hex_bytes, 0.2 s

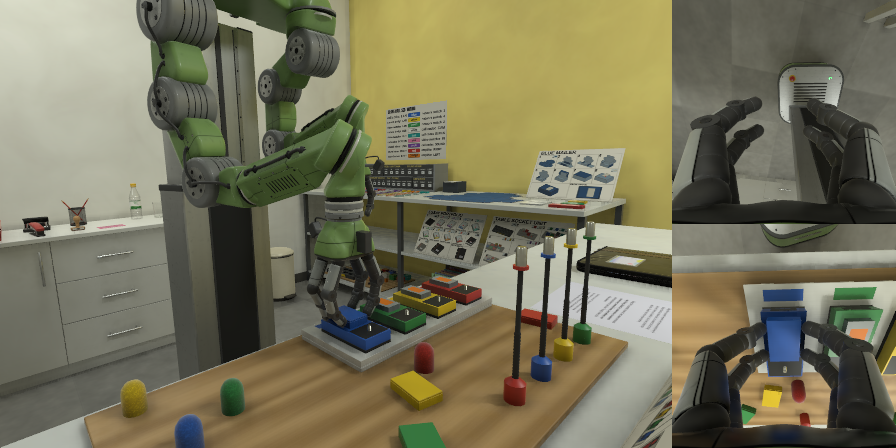R 10 241 597, 0 100 0, 76 0 65, 39, tips 18 -27 147, 18 28 146, -18 28 146, -18 -27 146. L 45 141 1022, 0 100 0, -64 0 -77, 49, tips 18 33 147, 18 -32 147, -18 -32 147, -18 32 147. Base. Camera 1057, -1 17 99, 100 3 0

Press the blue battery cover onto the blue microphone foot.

7FC7F16C08008008009FB8007E48008008168008008198008007DB8018008008008008008009B5800800800800800800800800800800800800800800800
